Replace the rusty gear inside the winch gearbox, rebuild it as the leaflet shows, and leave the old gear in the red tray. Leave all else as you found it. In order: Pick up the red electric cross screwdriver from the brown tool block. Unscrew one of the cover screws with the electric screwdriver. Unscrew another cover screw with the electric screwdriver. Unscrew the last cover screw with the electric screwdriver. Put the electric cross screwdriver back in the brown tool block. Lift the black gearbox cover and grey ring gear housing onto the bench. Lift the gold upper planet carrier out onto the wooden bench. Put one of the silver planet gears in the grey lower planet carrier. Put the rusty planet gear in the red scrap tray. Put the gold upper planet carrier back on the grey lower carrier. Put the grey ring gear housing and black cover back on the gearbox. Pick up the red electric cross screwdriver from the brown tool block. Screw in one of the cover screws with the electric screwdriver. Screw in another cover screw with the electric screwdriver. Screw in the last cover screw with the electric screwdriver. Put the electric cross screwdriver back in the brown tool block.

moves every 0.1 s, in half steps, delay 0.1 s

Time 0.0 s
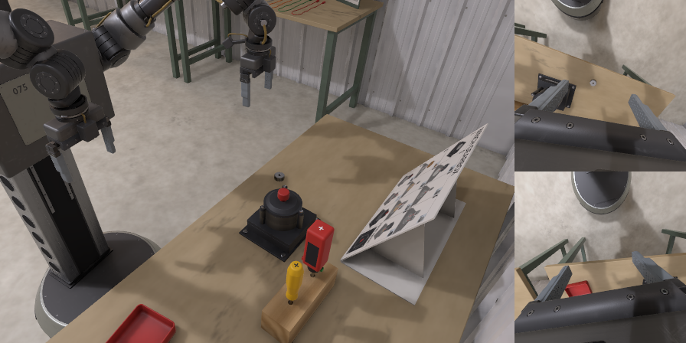C541 R408635409500600500551500586110e361537372 L502631482500600500551500586110e463556531

hold
R500496500 L500494500
R500482500e500484500 L500482500e500484500
R500466500e500466500 L500466500e500466500
R498448501e498450501 L498450501e500452500
R498440501e494446500 L498440501e497446497
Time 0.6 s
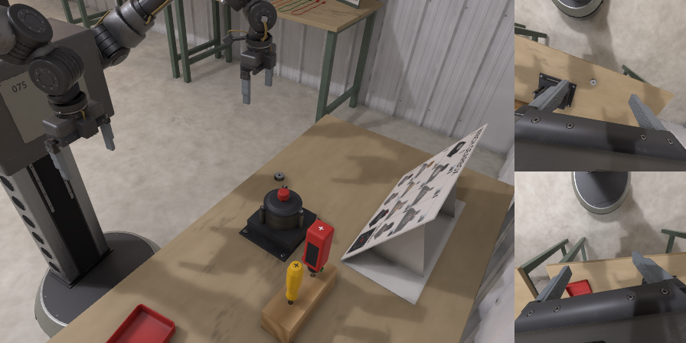C541 R408632409500600500551500586110e361535372 L502628482500600500551500586110e463553531

R498444501e496448500 L500444500e497448499
R500450500e500452500 L500448500e499450498
R500456500e502454499 L500456500e500454500
R502452499e500452500 L500452500e500452500
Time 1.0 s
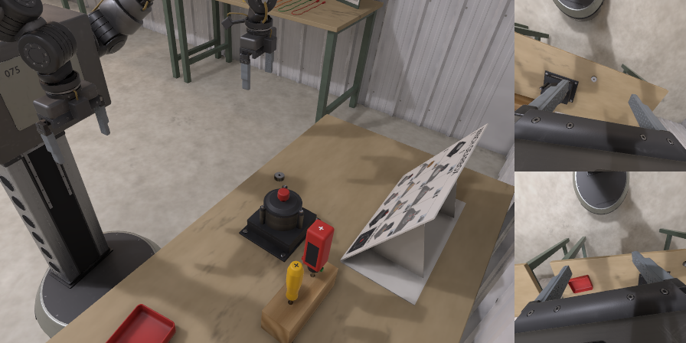C541 R408621409500600500551500586110e360525372 L502617482500600500551500586110e463543531

R500454500e500452500 L500454500e500452500
R500458500e504454498 L498458501e503456501
R498470501e508462499 L498470501e505464502
hold
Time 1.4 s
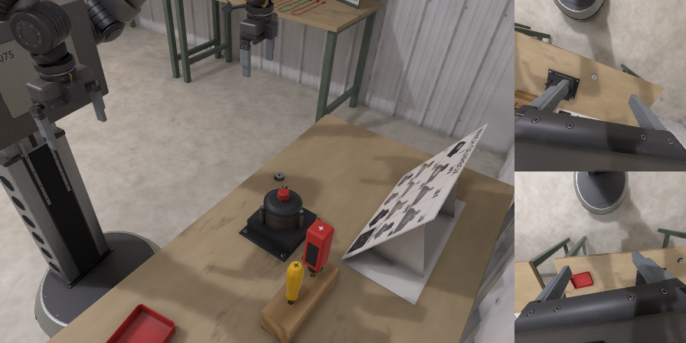C541 R408613409500600500551500586110e360516372 L502609482500600500551500586110e463534531

hold
hold
hold
hold
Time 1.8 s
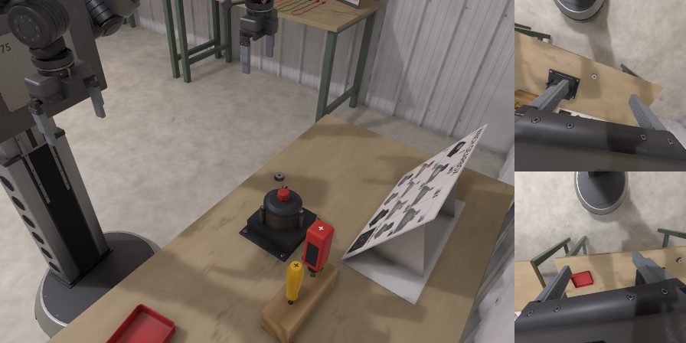C541 R408611409500600500551500586110e361513372 L502607482500600500551500586110e463532531

hold
B505500504
B516500513
B531501525
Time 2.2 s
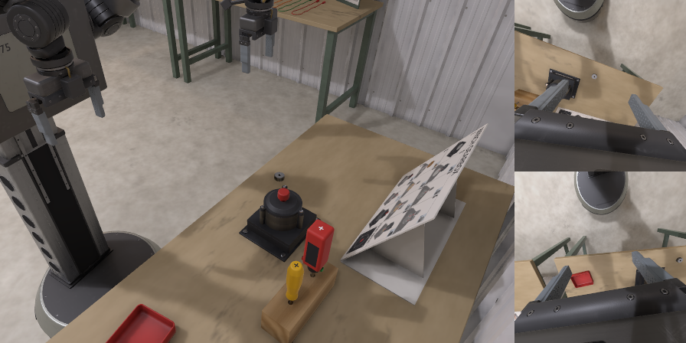C541 R408611409500600500551500586110e362513372 L502607483500600500551500586110e464532531

B545501536
R516504496 B555502543
B561503547
L503502503 B562503549
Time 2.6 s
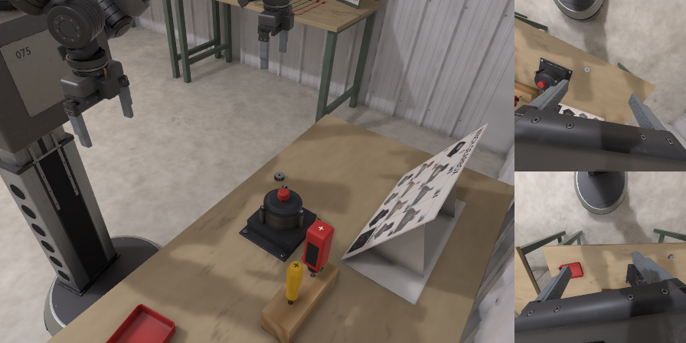C541 R429611407500600500543500590110e386513367 L515607489500600500543500590110e473532535

B559502546
B553502541
B542501533
L496496499 B529501523
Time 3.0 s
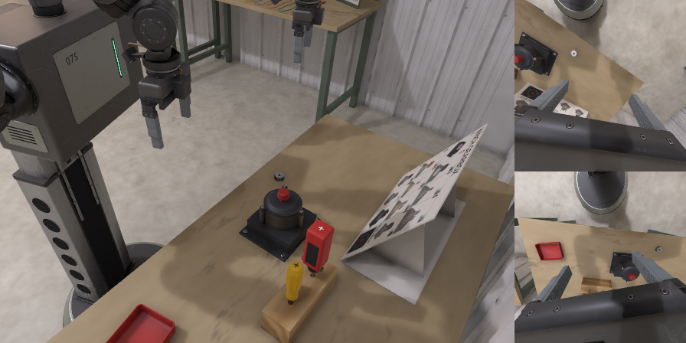C541 R460611409500600500530500595110e422513363 L534607502500600500530500595110e485532541

B514500511
R488496500 L492494497
hold
hold
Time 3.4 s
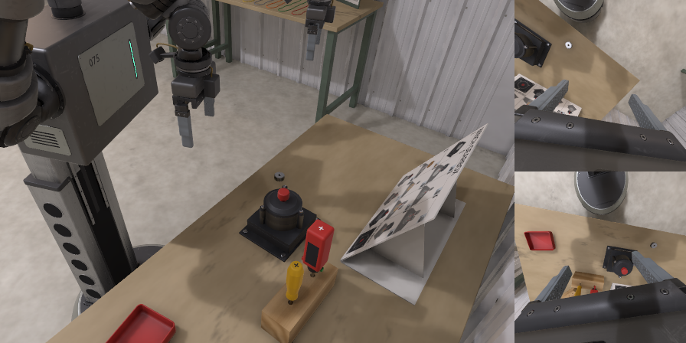C541 R470611410499600500526500596110e434513363 L541608506499600500526500596110e489532543

hold
hold
hold
hold
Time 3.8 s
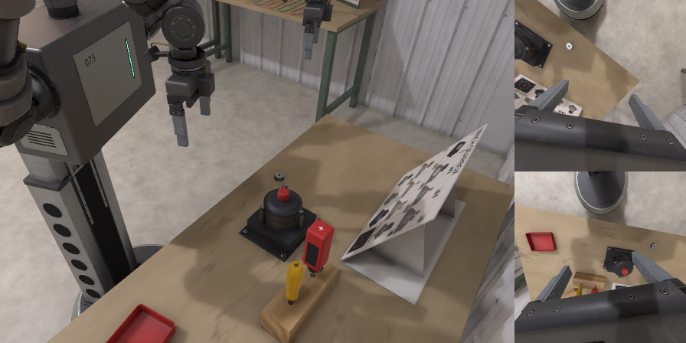C541 R469611410500600500526500596110e433513362 L540607506500600500526500596110e489532543

hold
hold
hold
E499501
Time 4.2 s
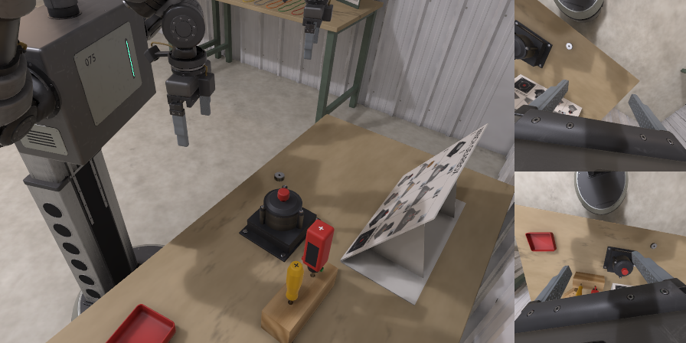C541 R468611410500600500526500596110e433513362 L539607506500600500526500596110e489532543

E484511
E456530
E427550
E411561
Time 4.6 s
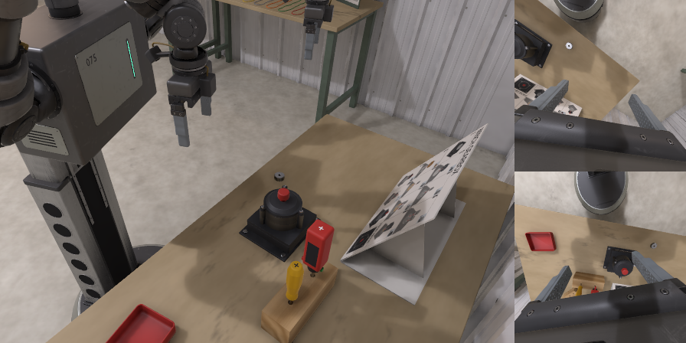C541 R469611410500600500526500596110e433513362 L540607506500600500526500596110e489532543

E417557
E443539
hold
hold
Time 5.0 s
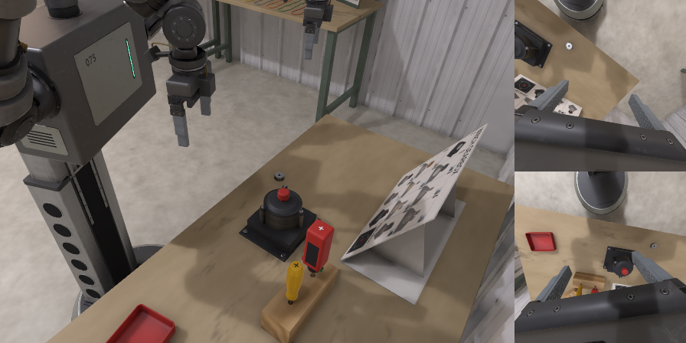C541 R469611410500600500526500596110e433513362 L540607506500600500526500596110e489532543

hold
hold
hold
hold
R510504494500516500460
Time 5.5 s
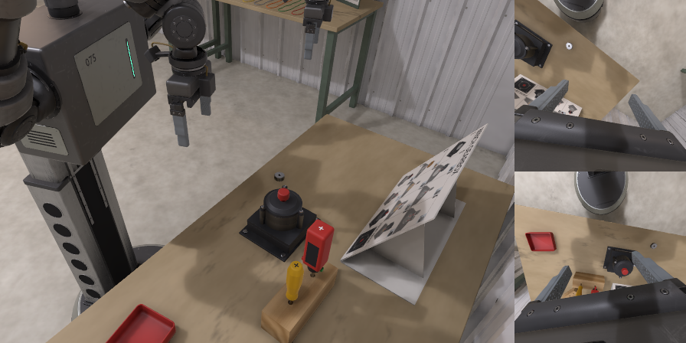C541 R469611410500600500526500596110e433513362 L539607506500600500526500596110e489532543

R522506486500534500460
R535512476500556500460
R545516470500570500462
R550518467500580500500
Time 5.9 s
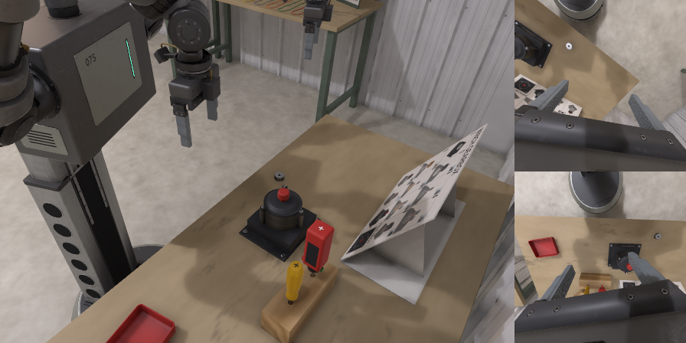C541 R472612408500600500544500590090e435515361 L539607506500600500526500596110e489532543

R552518466500582500500e524522490
R552516466499582498500e524522492
R552518466499582498500e524524492
R550516467499582498500e527526490
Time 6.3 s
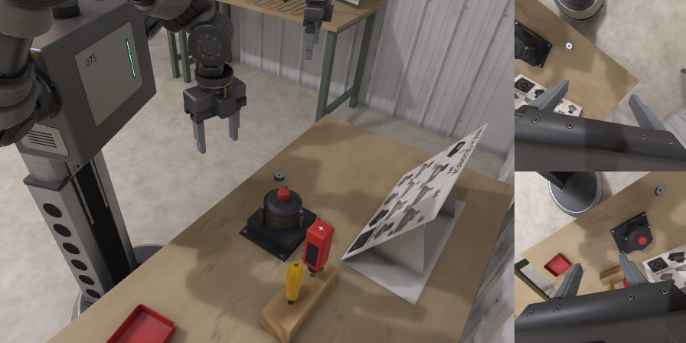C541 R482615402500600500584500554066e440519359 L540607506500600500526500596110e489532543

R552518466500584500500e527528490
R552518466500584500500
R552520466500582500500
R552516466499582498500
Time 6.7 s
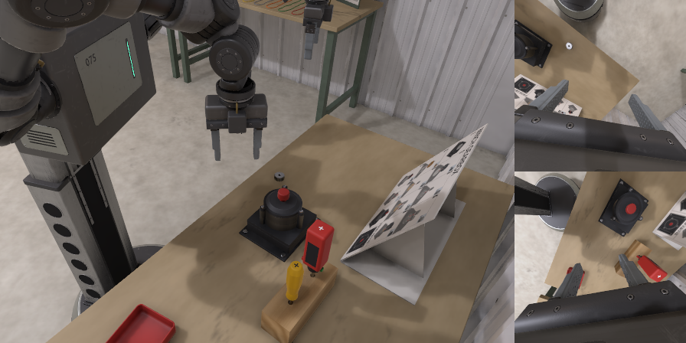C541 R492619395499600500600501501066e445525357 L539607506500600500526500596110e489532543

R552516466499582498500
R552516466499582498500
R550518467500582500500
R552518466500582500500
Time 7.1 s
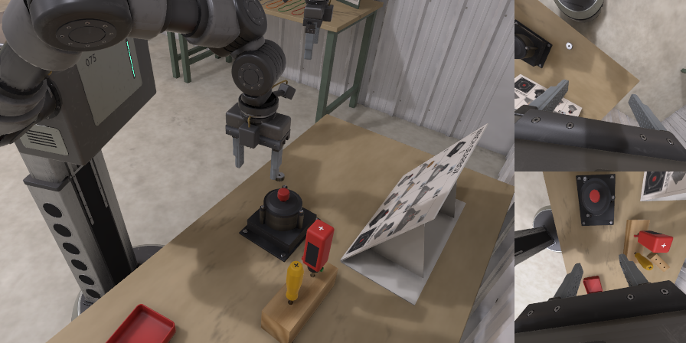C541 R502622389500600500586500449066e451531356 L539607506500600500526500596110e489532543

R552518466499582498500
R553518467499582498500
R551518468499582498500
R552518466500582500500e530534514
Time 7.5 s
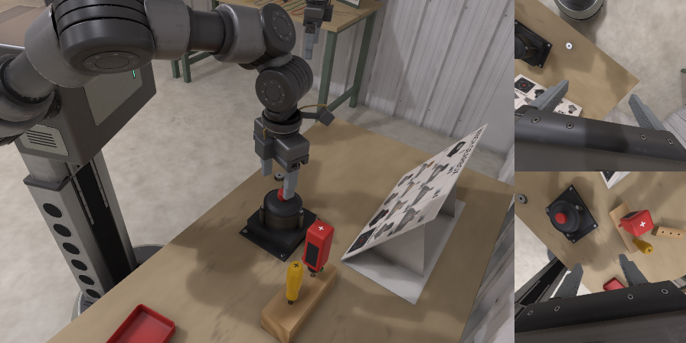C541 R512625382500600500546500411066e457539356 L540607506500600500526500596110e489532543

R552518466500582500500
R553516465499584498500
R551518468497582499500
R550516467497580499500
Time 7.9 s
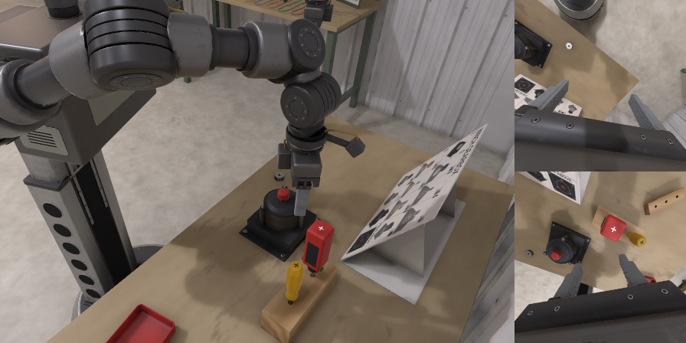C541 R522629376500600501492501400066e462546359 L540607506500600500526500596110e489532543

R547516469500576500500
R538512474499562498500
R527510483499544498500
R515504491499524498500
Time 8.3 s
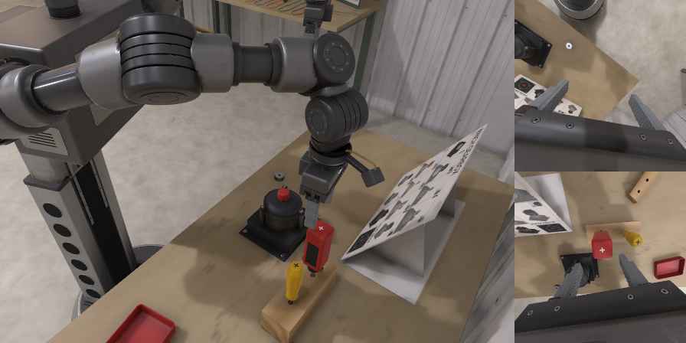C541 R531632370500600500445500416066e469554364 L540607506500600500526500596110e489532543

hold
hold
hold
hold
